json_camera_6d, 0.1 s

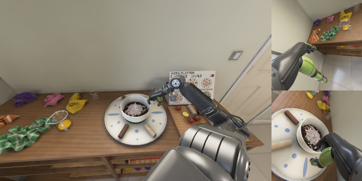R 126 92 620, 6 73 68, -96 -15 24, 29, tips 15 16 124, 15 77 125, 7 43 74, -10 40 66, -21 39 59. L -511 214 -40, 0 80 61, 64 46 -61, 96, tips 15 12 123, 21 -106 124, 4 -106 125, -13 -107 122, -28 -104 102. Base. Head -40 37. Camera 615, 0 -80 -60
{"right": {"position": [0.126, 0.092, 0.620], "rotation": [-0.275, 0.664, -0.695, -0.960, -0.147, 0.240], "gripper": 0.029, "thumb": [0.015, 0.016, 0.124], "index": [0.015, 0.077, 0.125], "middle": [0.007, 0.043, 0.074], "ring": [-0.010, 0.040, 0.066], "little": [-0.021, 0.039, 0.059]}, "left": {"position": [-0.511, 0.214, -0.040], "rotation": [0.767, -0.390, 0.511, 0.642, 0.463, -0.611], "gripper": 0.096, "thumb": [0.015, 0.012, 0.123], "index": [0.021, -0.106, 0.124], "middle": [0.004, -0.106, 0.125], "ring": [-0.013, -0.107, 0.122], "little": [-0.028, -0.104, 0.102]}, "base": [0.000, 0.000, 0.000], "head": [-0.697, 0.649]}

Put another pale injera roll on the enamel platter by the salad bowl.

{"right": {"position": [0.179, 0.081, 0.628], "rotation": [-0.232, 0.688, -0.688, -0.970, -0.106, 0.221], "gripper": 0.029, "thumb": [0.015, 0.016, 0.124], "index": [0.015, 0.077, 0.125], "middle": [0.007, 0.043, 0.074], "ring": [-0.010, 0.040, 0.066], "little": [-0.021, 0.039, 0.059]}, "left": {"position": [-0.511, 0.214, -0.040], "rotation": [0.766, -0.389, 0.511, 0.642, 0.464, -0.610], "gripper": 0.096, "thumb": [0.015, 0.012, 0.123], "index": [0.021, -0.106, 0.124], "middle": [0.004, -0.106, 0.125], "ring": [-0.013, -0.107, 0.122], "little": [-0.028, -0.104, 0.102]}, "base": [0.000, 0.000, 0.000], "head": [-0.697, 0.649]}
